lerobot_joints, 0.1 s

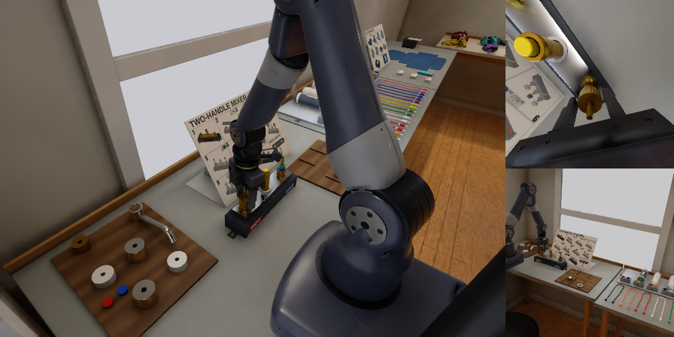R joints 13 41 111 0 28 -84, 397 -78 101, 0 0 -100, -94 33 0, 48. Torso joints 584. Base. Camera 56 388 655, 45 -65 -61, -81 -59 3
{"j1.pos": 13.1, "j2.pos": 40.7, "j3.pos": 111.4, "j4.pos": 0.3, "j5.pos": 28.0, "j6.pos": -84.2, "grip.pos": 44, "t1.pos": 584.4, "forward.pos": 0.0, "left.pos": 0.0, "turn_left.pos": 0.0}

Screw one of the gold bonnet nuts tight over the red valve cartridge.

{"j1.pos": 13.0, "j2.pos": 40.6, "j3.pos": 111.2, "j4.pos": 0.2, "j5.pos": 28.3, "j6.pos": -111.0, "grip.pos": 44, "t1.pos": 584.4, "forward.pos": 0.0, "left.pos": 0.0, "turn_left.pos": 0.0}
